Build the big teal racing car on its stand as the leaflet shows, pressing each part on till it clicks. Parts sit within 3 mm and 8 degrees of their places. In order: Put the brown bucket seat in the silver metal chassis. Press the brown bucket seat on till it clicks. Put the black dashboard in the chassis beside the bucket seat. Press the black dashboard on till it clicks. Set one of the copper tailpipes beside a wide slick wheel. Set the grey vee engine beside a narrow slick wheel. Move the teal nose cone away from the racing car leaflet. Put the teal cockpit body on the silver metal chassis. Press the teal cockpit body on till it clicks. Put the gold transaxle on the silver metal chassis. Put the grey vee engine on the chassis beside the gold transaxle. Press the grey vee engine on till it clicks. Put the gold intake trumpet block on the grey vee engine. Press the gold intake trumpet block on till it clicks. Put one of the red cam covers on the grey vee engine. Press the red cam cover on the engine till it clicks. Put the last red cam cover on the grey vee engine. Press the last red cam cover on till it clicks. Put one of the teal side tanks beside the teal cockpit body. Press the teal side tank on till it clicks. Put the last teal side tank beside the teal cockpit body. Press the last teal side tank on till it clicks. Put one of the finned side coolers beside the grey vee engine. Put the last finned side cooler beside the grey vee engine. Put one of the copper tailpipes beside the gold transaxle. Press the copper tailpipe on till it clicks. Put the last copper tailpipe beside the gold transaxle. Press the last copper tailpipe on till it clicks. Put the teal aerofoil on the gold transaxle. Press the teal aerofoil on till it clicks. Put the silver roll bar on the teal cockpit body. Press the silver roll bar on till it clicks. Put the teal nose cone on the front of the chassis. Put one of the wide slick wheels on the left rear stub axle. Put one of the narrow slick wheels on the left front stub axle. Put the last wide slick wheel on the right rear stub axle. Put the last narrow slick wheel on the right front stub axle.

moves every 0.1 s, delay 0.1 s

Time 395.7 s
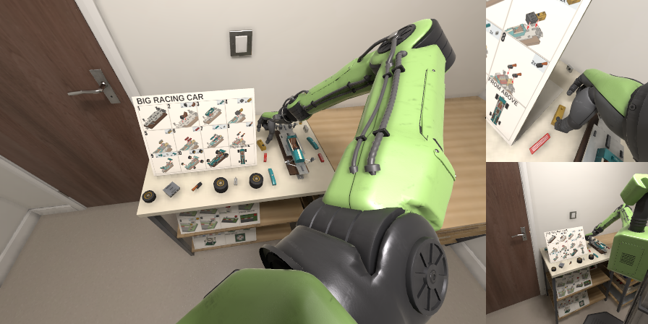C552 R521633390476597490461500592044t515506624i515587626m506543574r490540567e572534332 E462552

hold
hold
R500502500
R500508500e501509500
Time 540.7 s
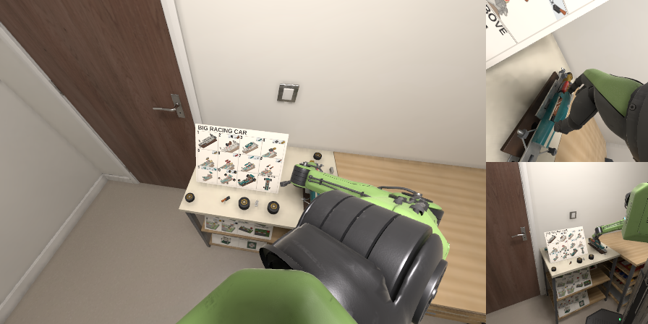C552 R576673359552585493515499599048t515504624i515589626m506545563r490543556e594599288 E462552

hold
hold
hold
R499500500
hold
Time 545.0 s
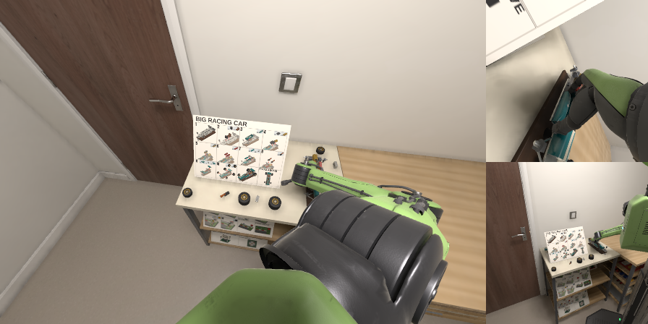C552 R577673359552585493514499599055t517499625i515594625m506545563r490543556e594599288 E462552

R500499500t499499500m500500501r500499501
hold
Rr500500501
hold
R500495499
R500489499e501490500
R500486500e500486500
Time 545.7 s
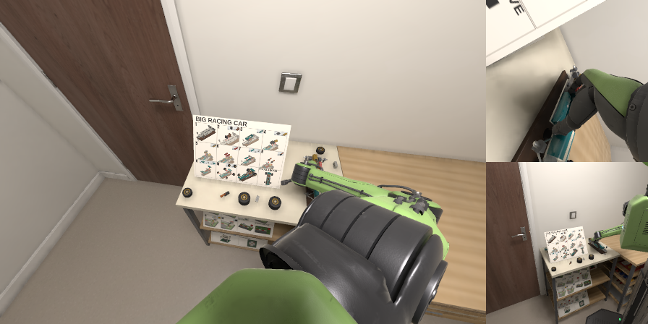C552 R577672359552585494514498599056t516498625i515594626m506545564r490543557e595597288 E462552

R500489500
hold
R501499500500500500500
Rm500499505r500498504
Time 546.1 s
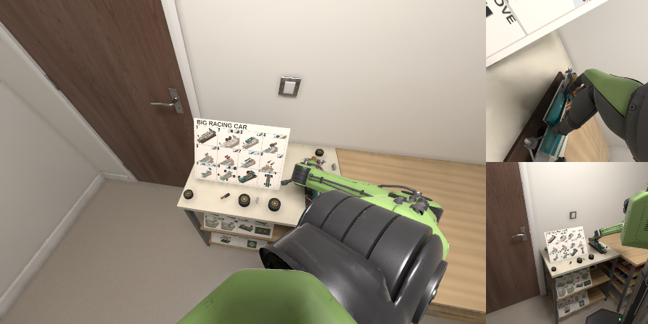C552 R577672359552585494514499599056t516498625i515594626m506545564r490543557e595598289 E462552

hold
Ri500502500
R499500500t499507500i499494500m500500507r500499506
Rt499511500i499490500
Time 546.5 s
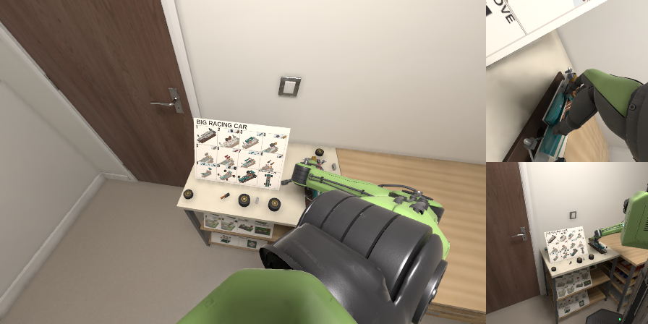C552 R577672359552585494514499599055t516499625i516593626m506543569r490541561e595598289 E462552

R498500501t500511500
Rt500510500i500490500
Rt500510500i500489500
Rt500510500i501489500
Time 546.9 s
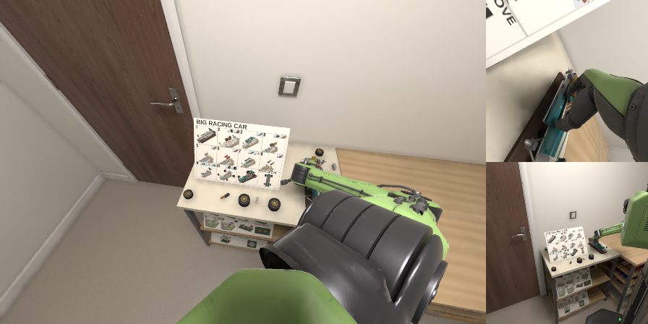C552 R577672360552585494514499599036t515511625i515580626m506544574r490540566e594599289 E462552

Rt500509500i500487500
Rt500509500i501487500
Rt500510500i500493500
Rt500511500i500494500
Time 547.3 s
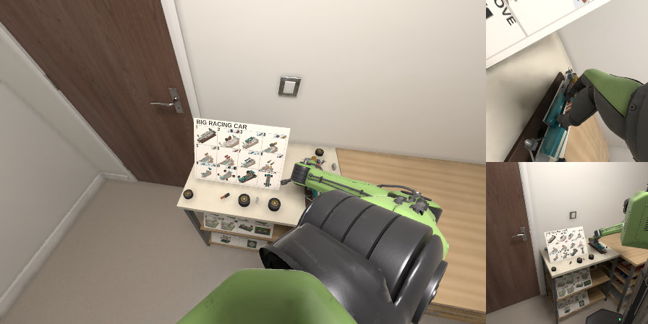C552 R577672360552585494514499599017t515523625i515565626m506544574r490540566e594599289 E462552

Rt500504499i500493498
Rt500502500i500498500
Rt500502500
Ri500502500
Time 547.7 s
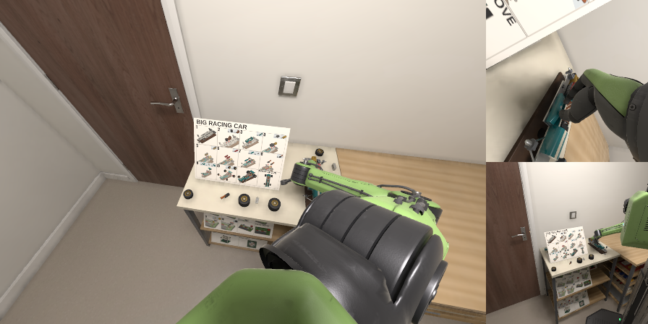C552 R576672360552585494514499599007t515530624i516560625m506544574r490540566e594599289 E462552

hold
hold
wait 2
R500501499
R500502499
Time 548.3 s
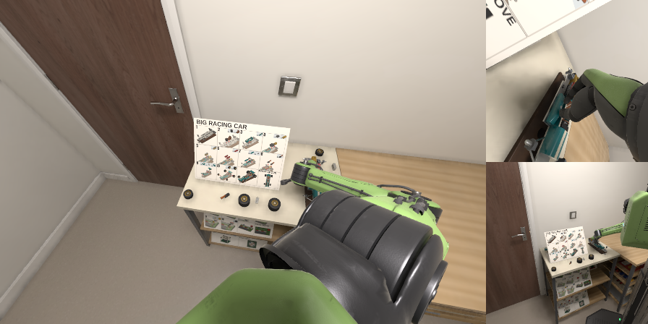C552 R577672360552585494514499599005t515532625i516561625m506544574r490540566e594599289 E462552

R500503500e500503500
R500504500e500504500
R501505500e501504500
R502507500e501504500
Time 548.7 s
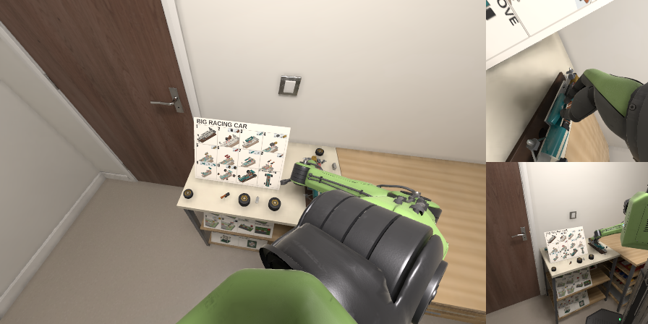C552 R576671360552585494514499599005t513533624i515561625m506544575r490540566e594599289 E462552

R501509500i500500501e500506499
R501501502500500500500t503499500e500500500
R501500502i500500501
hold
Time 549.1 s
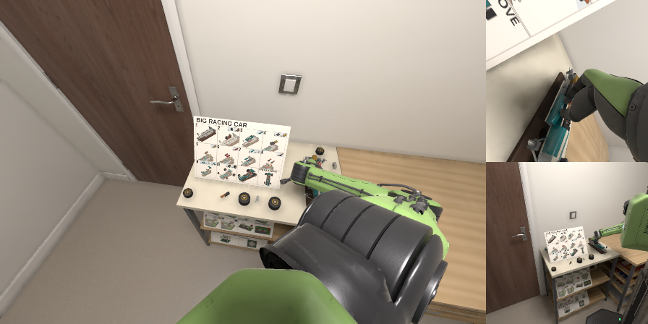C552 R576671360552585494514498599006t515532624i515561626m506544574r490540566e594598289 E462552

hold
Rt501501500i500500499
R500500499t501497500i500502499
R500490500501500499500t501487500i500512499
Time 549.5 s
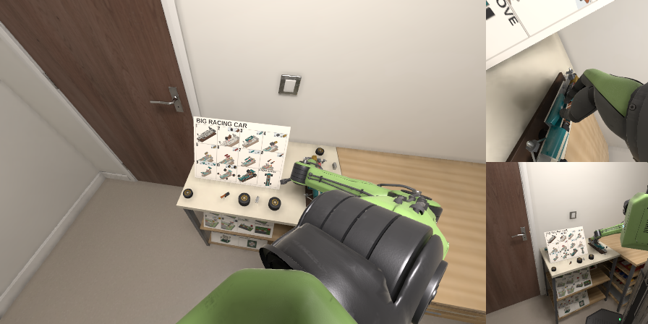C552 R576671360552585494514498599005t515533624i515561625m506544574r490540566e594598289 E462552

R502479501503500497500t501479500i500516500
R513474503505501495500t500485500
R526478505506503494500t499494500
R539489511507504495500
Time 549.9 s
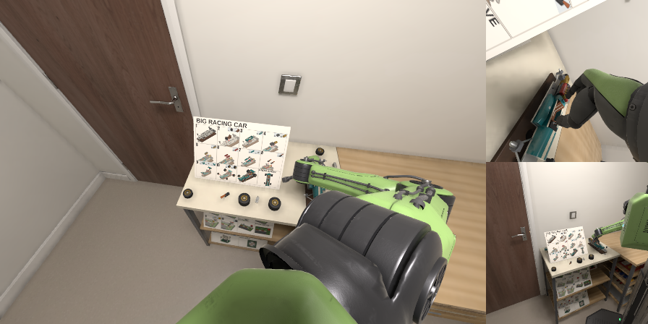C552 R582662361557582499515490598031t516515624i515577625m506544574r490540566e599589293 E462552

R547500517507504498500
R545507524507502503500t500501500
R539509528507499508500
R532507529507496512500
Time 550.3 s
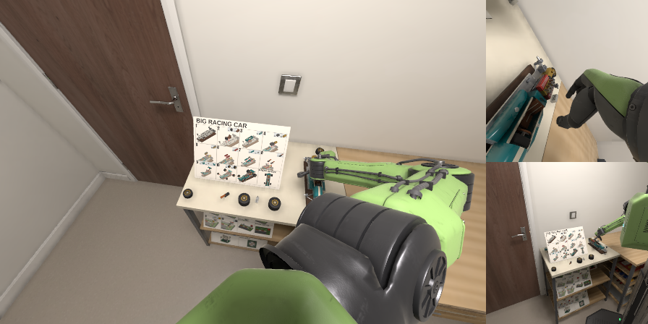C552 R600664371555584505519481596030t515516624i515577625m506544574r490540566e601580297 E462552

R527504528506495514500
R523501525504495515500
R521499523503495515500
R518495521502495515500
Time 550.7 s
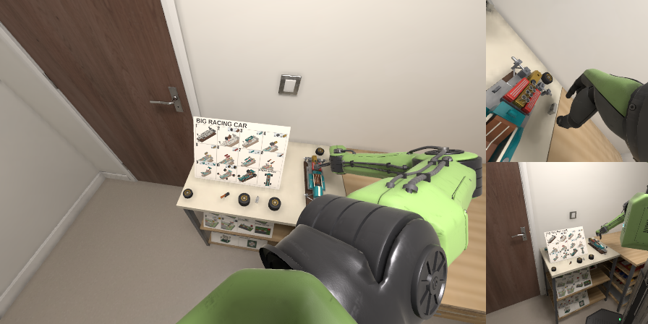C552 R609666381536592514516479596030t515516624i515577625m506544574r490540566e601573301 E462552

R516493518501495516500
R514490515500495516500
R513487512499496516500
R512484509498496516500
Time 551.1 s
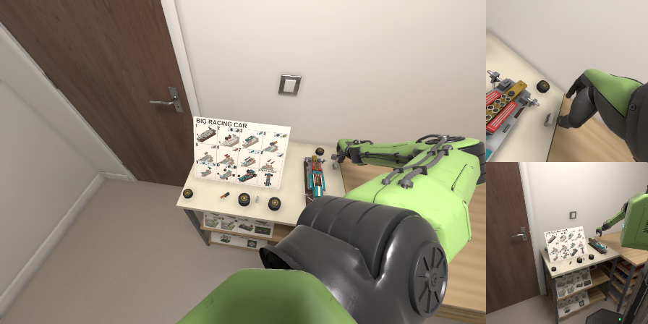C552 R615662388513598516514482597030t515516624i515577625m506544574r490540566e601569304 E462552

R510480506497496517500
R508477503496496517500
R507475501495496516500
R506476499494497514500
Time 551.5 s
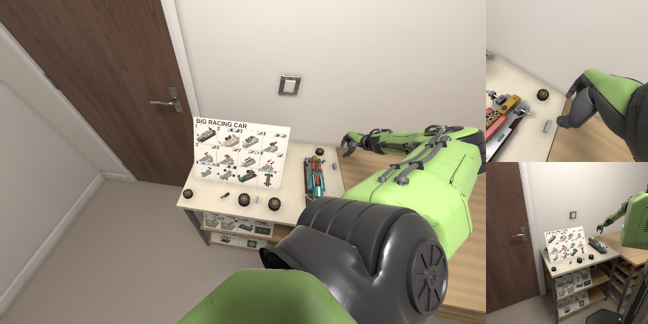C552 R618654390488599510512491599030t515516624i515577625m506544574r490540566e600565307 E462552

R504478498494498511500
R502483497496499508500
R501486497497499506500
R500492497
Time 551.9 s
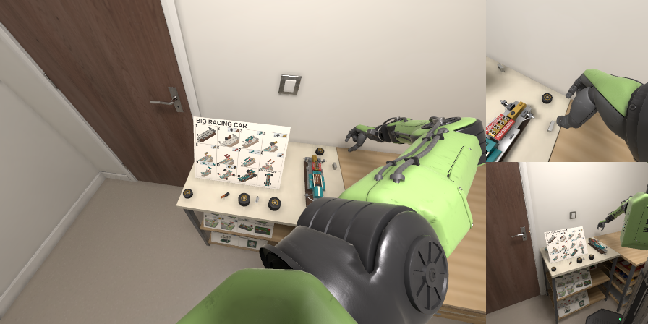C552 R619646388476597504511499599030t515516624i515577625m506544574r490540566e599563309 E462552

hold
hold
R500500501500500500500
hold
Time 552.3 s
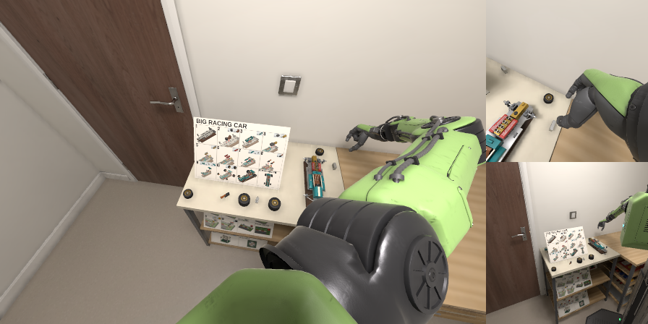C552 R619645388475597503510500599030t515516624i515577625m506544574r490540566e599563309 E462552

R500501500e500503500
R500507500e500508500
R500514500e500515500
R500522500e500520499
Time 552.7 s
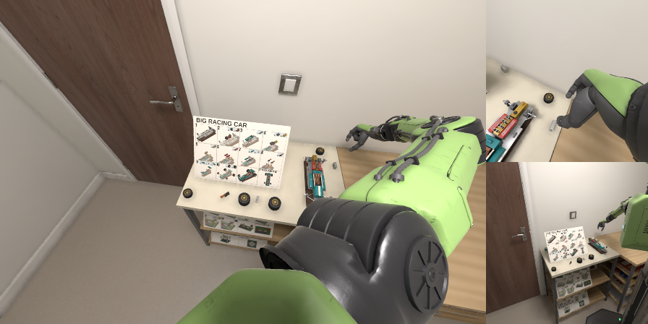C552 R619645388475597503510500599030t515516624i515577625m506544574r490540566e599563309 E462552

R500528500e501524498
R500529500e501525498
R500525501e500524499
R500523501e500523500
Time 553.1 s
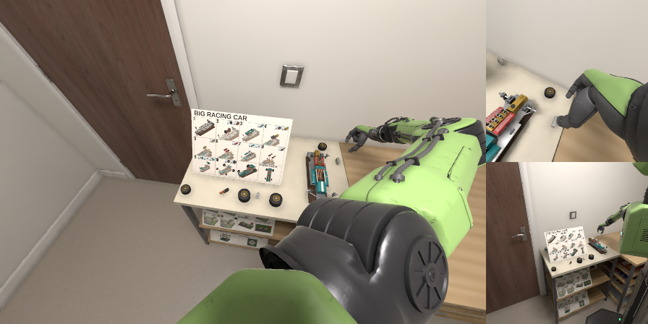C552 R619646388475597503511499599030t515516624i515577625m506544574r490540566e599563309 E462552

R500523501e500523500
R500524501e500523500
R500522501e500523500
R500516501e499520502
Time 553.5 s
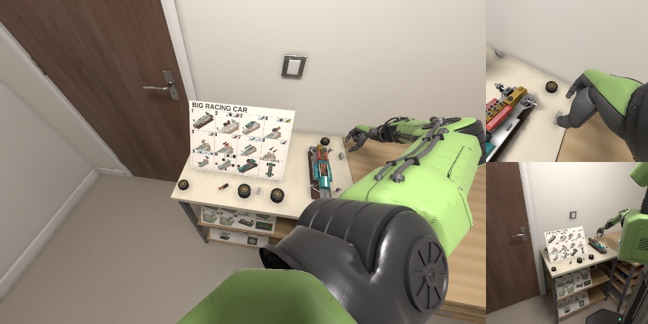C552 R618646388475597503511500599030t515516624i515577625m506544574r490540566e599563309 E462552

hold
R500501500
hold
hold
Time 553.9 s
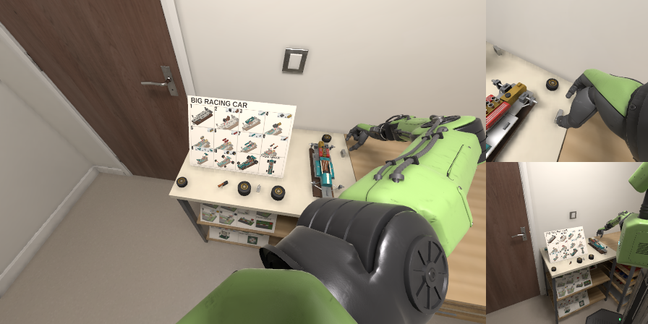C552 R619645388475597503510500599030t515516624i515577625m506544574r490540566e599563309 E462552

hold
hold
R500505500e500505500
R500512499e500514500
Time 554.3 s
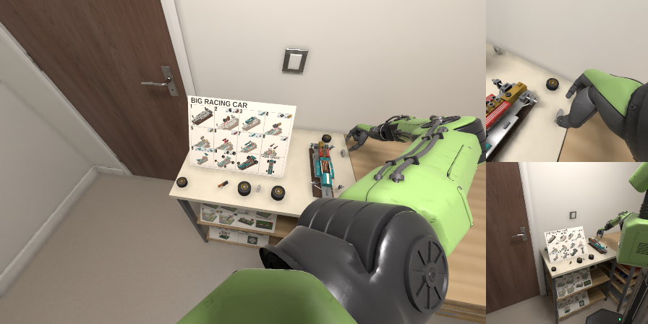C552 R619645388475597503510500599030t515516624i515577625m506544574r490540566e599563309 E462552

R500521500e500520499
R500525501e500524499
R500526501e500525499
R500522500e500523500
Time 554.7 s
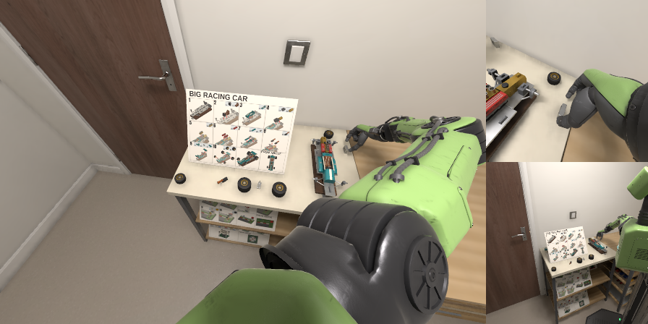C552 R619646388475597503511500599030t515516624i515577625m506544574r490540566e599563309 E462552

R500514500e500517501
Re500507501
R500500500
hold
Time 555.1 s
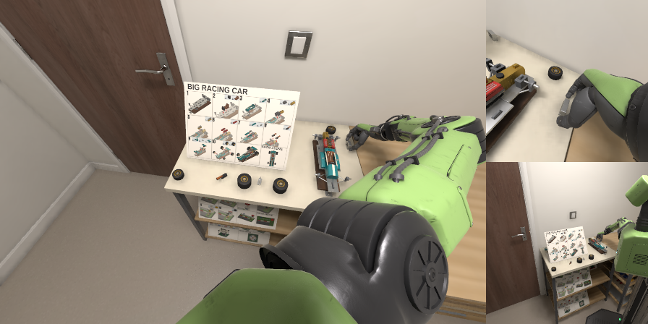C552 R619645388475597503510500599030t515516624i515577625m506544574r490540566e598563309 E462552

hold
hold
Rt500505500i500496500
hold
Ri500496500
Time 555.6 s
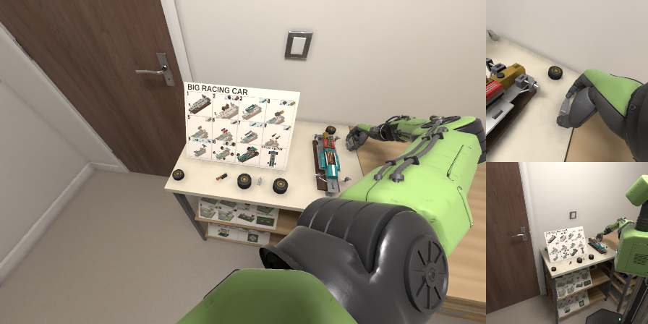C552 R619645388475597503510500599025t515519624i515575625m506544574r490540566e598563309 E462552

Rt500504500i500496500
Ri500496500
Rt500503500i500496500
Rt500504500i500496500
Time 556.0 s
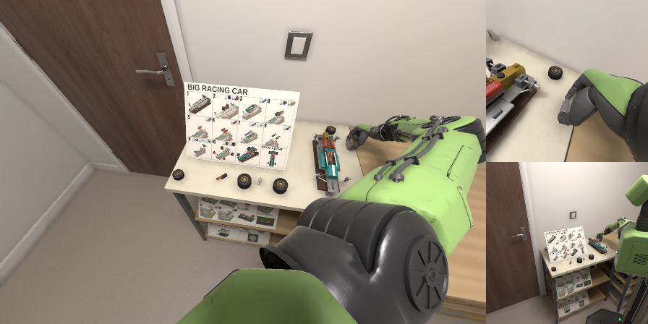C552 R619645388475597503510500599019t515523624i516570625m506544574r490540566e598563309 E462552

Ri500496500
Rt500504500i500496500
Rt501511497i501489497m500500499r500500499
Rt502527491i503474490m500500497r500500497
Rt504540482i506461481
Rt504540482i507462481m500500497r500500497
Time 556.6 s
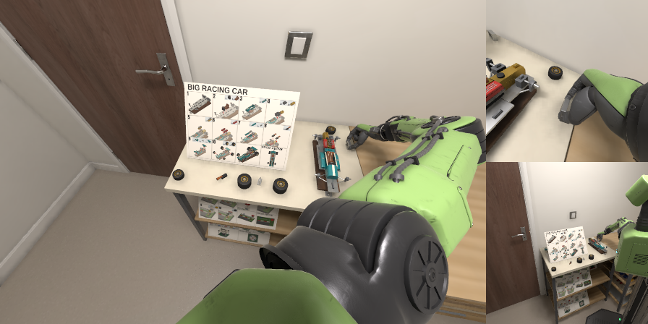C552 R619645388475597503510500599014t516526624i515567625m506544572r490540564e598563309 E462552

Rt505541481i508461480m500500497r500500497
Rm500500497
Ri507460480m500500497r500500497
hold
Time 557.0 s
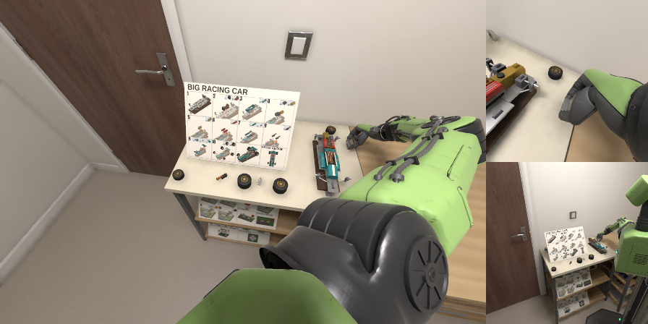C552 R619645388475597503510500599013t515527624i515567625m506544569r490540561e598563309 E462552

R500499500m500500497r500501497
R500496500e500497500
R500490500m500500497r500501498e500491500
R499484499e500485500
